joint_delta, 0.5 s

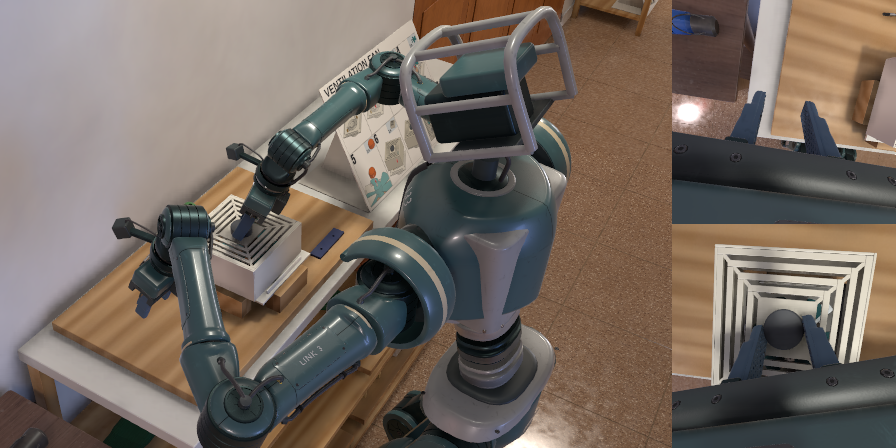R joints 97 8 -94 100 -107 79 72, 449 82 162, 38 15 -91, 39 -92 1, 40. L joints 89 89 -70 127 -93 88 41, 389 374 224, 37 1 -93, 6 -100 1, 40. Torso joints 417. Base. Camera -382 1054 1220, 42 -65 -63, -81 -58 6

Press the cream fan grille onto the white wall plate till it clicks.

R513508514517508512512494 B500500500
